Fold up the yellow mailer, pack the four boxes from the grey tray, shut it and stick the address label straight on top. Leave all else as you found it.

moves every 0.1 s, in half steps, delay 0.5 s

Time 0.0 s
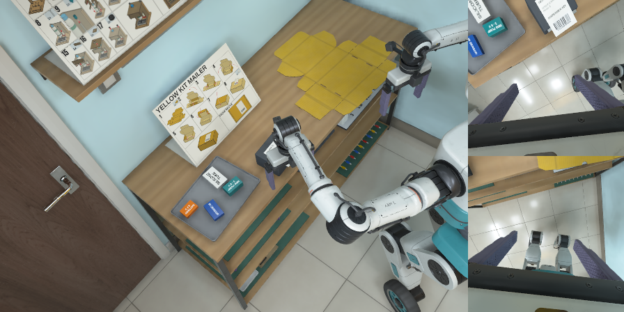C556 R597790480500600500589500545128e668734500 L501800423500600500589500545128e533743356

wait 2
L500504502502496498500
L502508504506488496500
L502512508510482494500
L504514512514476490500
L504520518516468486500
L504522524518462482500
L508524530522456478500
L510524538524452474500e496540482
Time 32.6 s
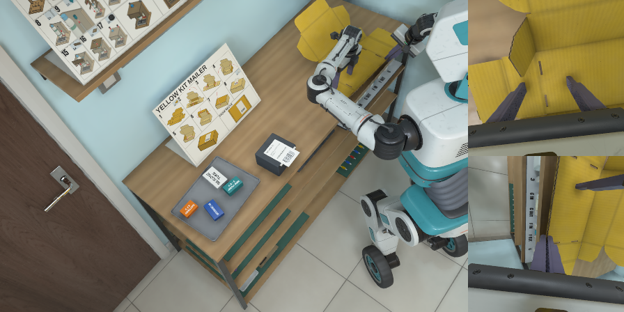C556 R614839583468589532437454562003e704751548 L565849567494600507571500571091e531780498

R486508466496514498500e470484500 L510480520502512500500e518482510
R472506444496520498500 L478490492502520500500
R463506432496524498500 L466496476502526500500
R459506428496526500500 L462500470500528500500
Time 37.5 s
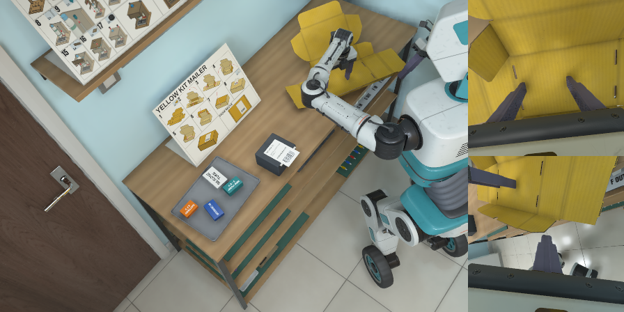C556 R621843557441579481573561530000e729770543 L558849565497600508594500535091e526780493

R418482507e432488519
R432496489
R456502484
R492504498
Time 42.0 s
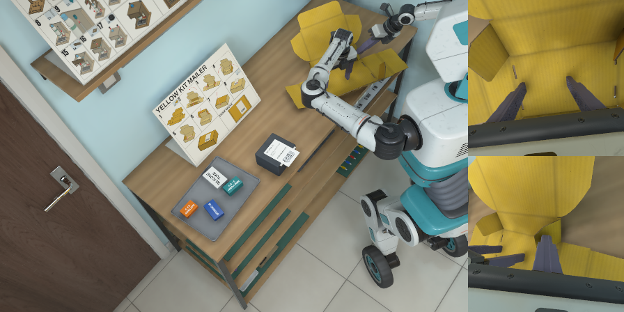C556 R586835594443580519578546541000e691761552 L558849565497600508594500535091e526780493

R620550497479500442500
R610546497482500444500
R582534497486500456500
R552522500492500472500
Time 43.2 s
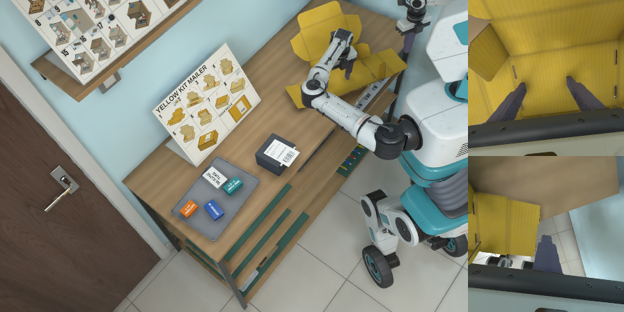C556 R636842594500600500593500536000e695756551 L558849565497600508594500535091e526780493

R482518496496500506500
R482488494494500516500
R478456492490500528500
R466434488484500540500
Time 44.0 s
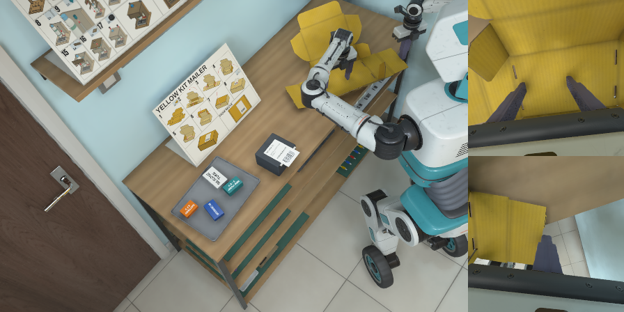C556 R633850593495600498593505536000e694760552 L558849565497600508594500535091e526780493

R402466465488498530500e482518506
R398482463488498530500e476524508
R402504465488500528500
R408520467490500524500
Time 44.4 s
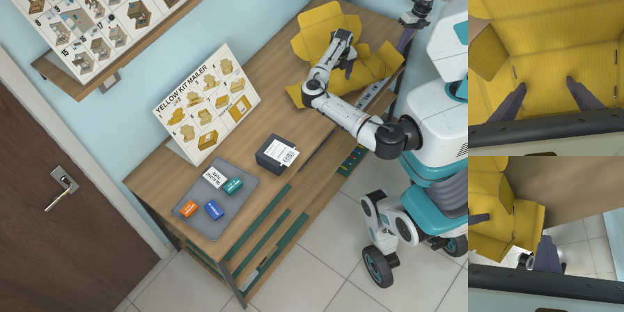C556 R624834589464592486586538533000e704761551 L558849565497600508594500535091e526780493

R430530475492500516500
R456536484496500508500
R494524498500500494500
R530506512506500478500
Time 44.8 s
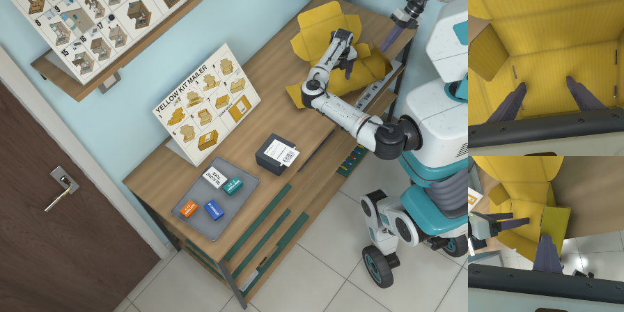C556 R603825581444580479574560529000e702764552 L558849565497600508594500535091e526780493

R560484523512500462500e492432492
R578466529516500452500e484412486
R584450533520500448500e476412482
R578446533520500448500e464420478
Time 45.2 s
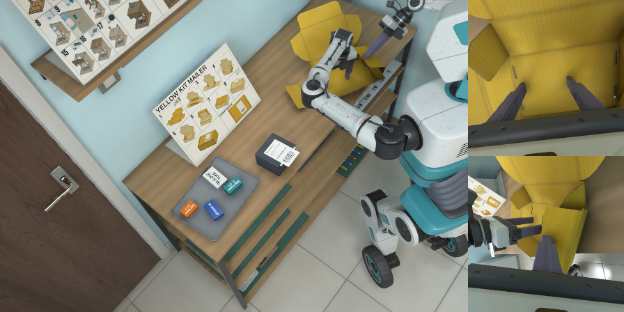C556 R587826575432569475564572526000e696771553 L558849565497600508594500535091e526780493

R542452520518500454500e442434479
R502464504514498462500e424452479
R476484498512486474500
R470500498510470486533
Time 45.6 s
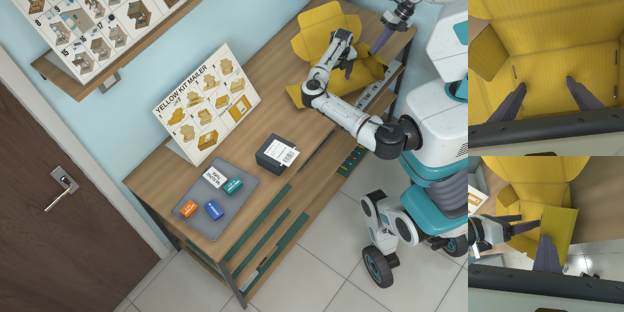C556 R598822579450584481579554530000e695759552 L558849565497600508594500535091e526780493

R478512502506452496500
R488516508506436502540
R492520510506428506540e488522506
R490520510506428506540e486520504
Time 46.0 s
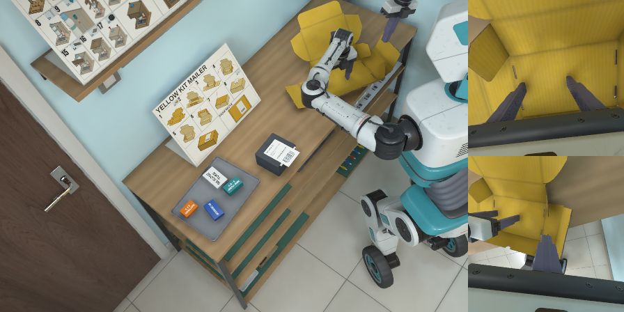C556 R606812582480598492591522536000e683746547 L558849565497600508594500535091e526780493

R492520510504428506539e482522504
R492520510504426506540
R492520510506426506523
R492520510506428504523
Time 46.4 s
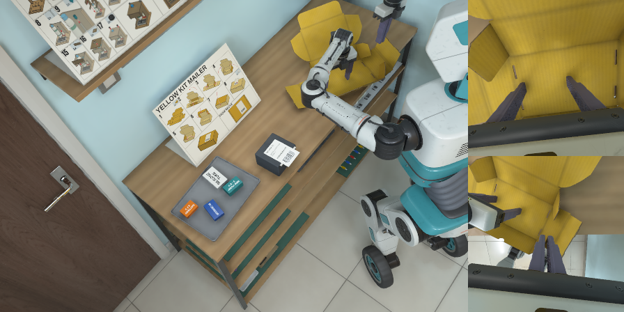C556 R602813582487599493574514566017e674748547 L558849565497600508594500535091e526780493

R492518510506432504500
R492518508504436504508
R496514508504452504500
R498508506502470502500
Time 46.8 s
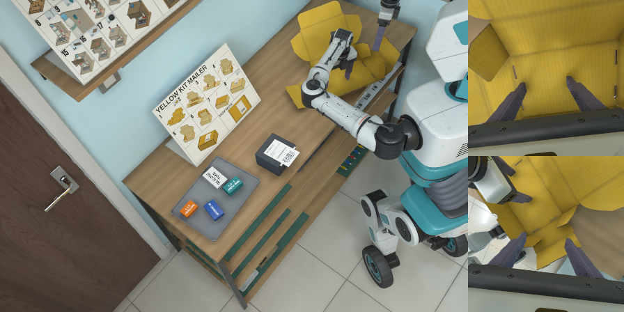C556 R600817583487599489528514595097e670753548 L558849565497600508594500535091e526780493

R498504504502486502500e494494498
Le500504500
hold
R500502504
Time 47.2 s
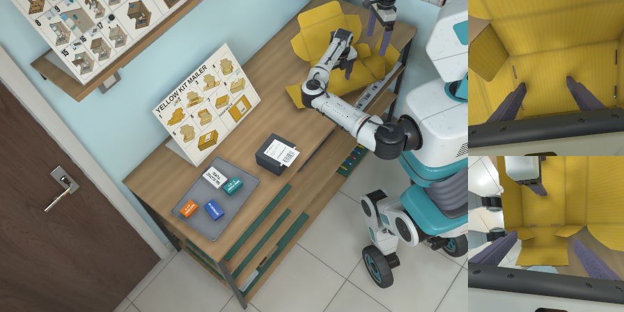C556 R599820585490599487477510597127e664758547 L558849565497600508594500535091e526780493

R498506504
R498524502
R498540500
R500544500
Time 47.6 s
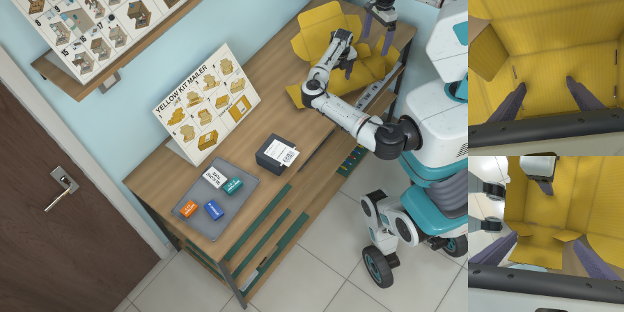C556 R598821585490599487463508593127e663758547 L558849565497600508594500535091e526780493

R500538500
R502524494502500500500
R506514484504500502500
R508518476508500502500
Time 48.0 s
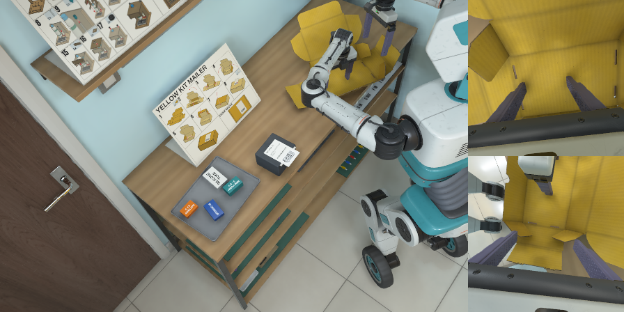C556 R598823585490599487463508593127e663759547 L558849565497600508594500535091e526779493

R508522476508500502500
R506520482504500502500
R502518492498500500477
hold
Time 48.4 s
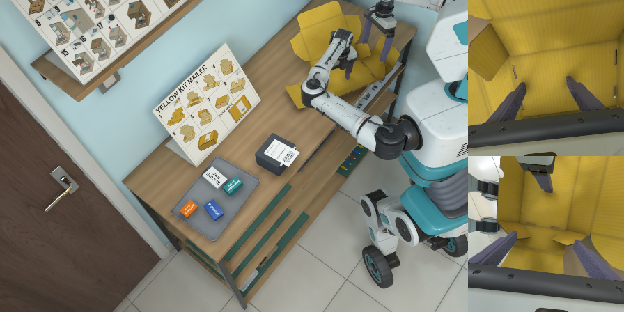C556 R599829585490599489464506593127e667761549 L558849565497600508594500535091e526779493

hold
hold
hold
hold
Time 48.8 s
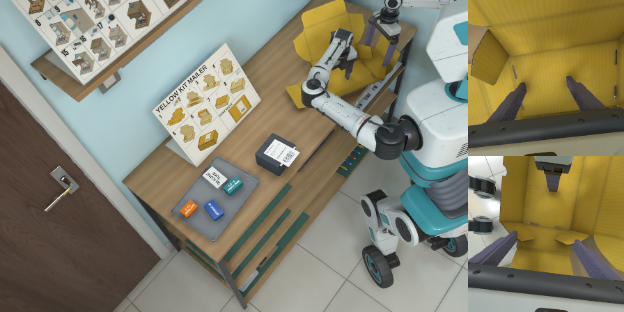C556 R601830581487599496464499593127e676758551 L558849565497600508594500535091e526779493

R494514500500500500481
R488514498
R482510496500500500489
R476514492
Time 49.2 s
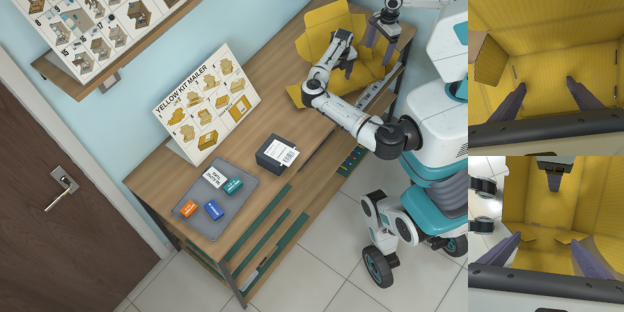C556 R601831580487599495464500593104e676759551 L558849565497600508594500535091e526779493

R472516492
R472520492
R476524494e482502494
R486524496e488504498
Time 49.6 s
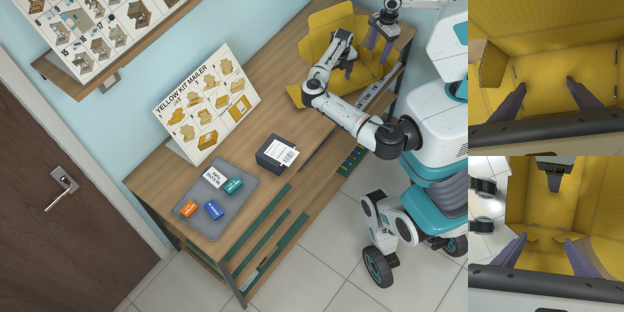C556 R600831580487599495464500593085e675759550 L558849565497600508594500535091e526779493

hold
hold
hold
L500506500
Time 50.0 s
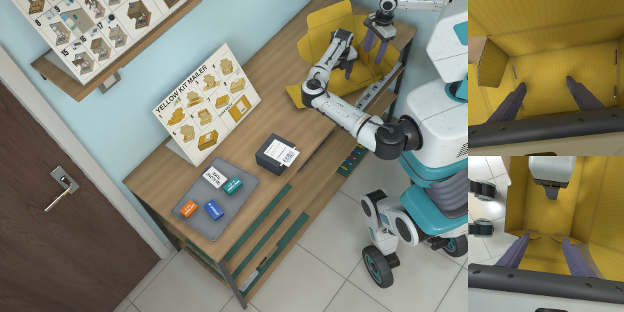C556 R595831579487599495464500593073e671759550 L558849565497600508594500535091e526779493

L500484502
L500444504
L498408506500500500492
L492404496502500496500
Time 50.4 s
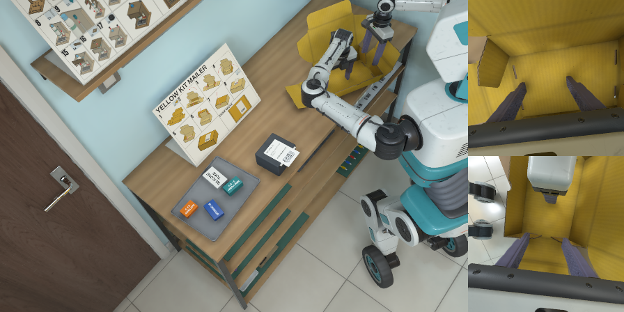C556 R593831578487599496464499593073e670759549 L558849565497600509594500535091e526779493

L482418482502500492465e474462474
L462450456504500482500e441482441
L445478430506502474460
L435494415508502470460
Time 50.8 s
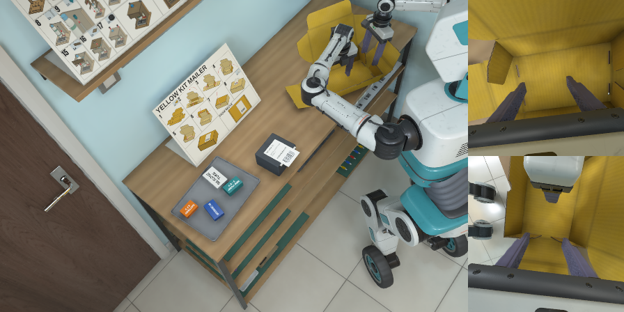C556 R593831578486599496464499593073e670759549 L558841566497600508594500535091e526777494

L433498411510502468460
L439504411510502464460
L449516410510502458460
L471538418512502454460
